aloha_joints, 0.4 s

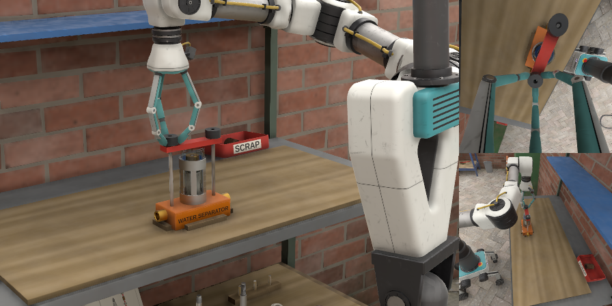R joints 108 27 -86 97 103 -98 -87, 602 -49 206, -1 0 -100, -93 38 1, 28, tips 0 -20 198, 18 9 198, -18 10 199. Torso joints 292. Base. Camera -491 1066 637, 61 -74 -29, -77 -64 -1
[1.880, 0.469, -1.504, 1.688, 1.794, -1.712, -1.515, 0.16, 0.000, -0.020, 0.198, 0.018, 0.009, 0.198, -0.018, 0.010, 0.199, 0.292, 0.000, 0.000, 0.000]

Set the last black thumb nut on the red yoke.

[1.954, 0.469, -1.590, 1.687, 1.847, -1.655, -0.457, 0.07, 0.000, -0.007, 0.194, 0.000, -0.001, 0.191, 0.001, -0.003, 0.191, 0.288, 0.000, 0.000, 0.000]
